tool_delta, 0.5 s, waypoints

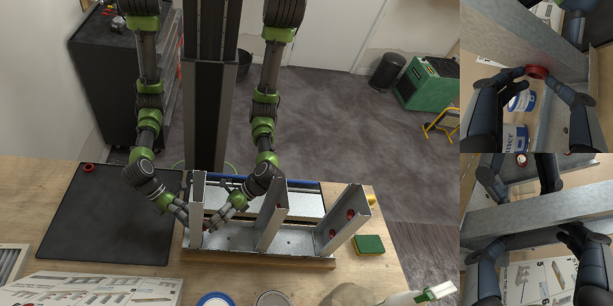R -26 767 357, 79 -2 -62, -9 -99 -8, 66, tips 0 -42 146, 12 41 147, -12 41 147. L 18 779 364, -71 23 -66, -14 88 46, 27, tips 0 22 145, 12 -26 147, -12 -18 145. Base. Camera 1801, 8 76 64, 99 -10 0

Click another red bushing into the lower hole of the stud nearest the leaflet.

R500500500500500500501t500500500i500500500m500500500 L500500500500500500510t500505500i500498500m500493501
